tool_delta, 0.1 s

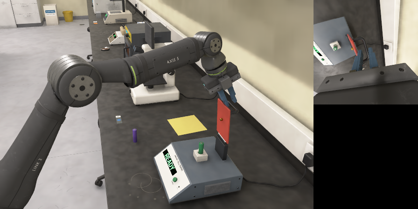R 242 430 833, 43 90 10, 87 -44 21, 18. Camera 734, 0 47 88, 100 1 0

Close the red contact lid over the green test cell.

R500487496500500500501
